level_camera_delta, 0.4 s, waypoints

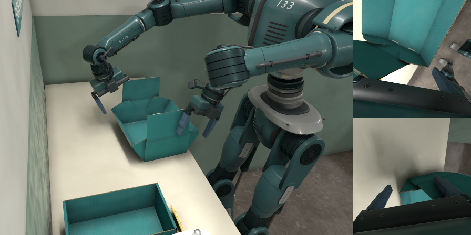R -167 602 1031, 31 93 21, 78 -37 50, 110. L 105 603 867, -33 92 -20, 78 38 49, 110. Base. Camera 694, 4 54 84, 100 -8 0

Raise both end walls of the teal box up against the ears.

R500504501501500500500 L500504500499501500501 B501500500
